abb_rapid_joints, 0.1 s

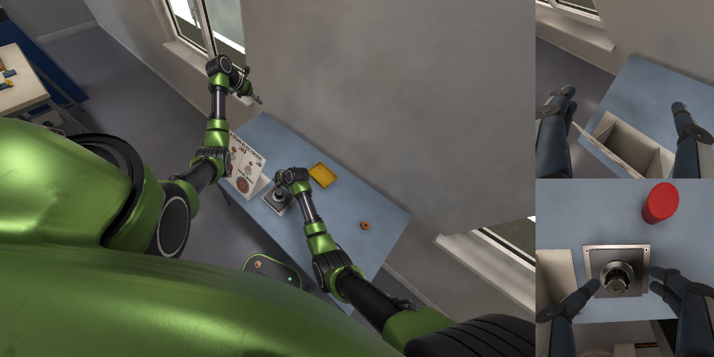R joints -35 14 79 20 -61 137, 504 102 980, 7 -8 -99, -31 -95 6, 68, tips 0 -43 146, 12 42 147, -12 42 146. L joints 21 42 77 38 -97 67, 771 416 1261, 57 21 -80, 5 -97 -22, 126, tips 0 75 145, 12 -74 147, -12 -74 147. Torso joints 841. Camera 96 27 1829, 45 18 -88, 38 -93 0
T_ROB_R: MoveAbsJ [-35.4,13.9,79.1,19.9,-61.1,137.0], vmax, fine, tool0;
T_ROB_R: g_MoveTo 67.7;
T_ROB_R: Set_thumb [0.0,-43.1,145.5];
T_ROB_R: Set_index [11.5,41.7,146.6];
T_ROB_R: Set_middle [-11.5,41.9,146.4];
T_ROB_L: MoveAbsJ [21.2,41.7,76.7,37.5,-96.8,67.3], vmax, fine, tool0;
T_ROB_L: g_MoveTo 126.1;
T_ROB_L: Set_thumb [0.0,75.2,145.4];
T_ROB_L: Set_index [11.5,-74.1,146.5];
T_ROB_L: Set_middle [-11.5,-74.1,146.5];
Set_torso [840.8];

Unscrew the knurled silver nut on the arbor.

T_ROB_R: MoveAbsJ [-37.2,16.7,76.7,17.3,-63.2,147.4], vmax, fine, tool0;
T_ROB_R: g_MoveTo 68.4;
T_ROB_R: Set_thumb [0.0,-43.8,145.6];
T_ROB_R: Set_index [11.5,42.3,146.5];
T_ROB_R: Set_middle [-11.5,42.2,146.4];
T_ROB_L: MoveAbsJ [21.2,41.6,76.7,37.5,-96.9,67.4], vmax, fine, tool0;
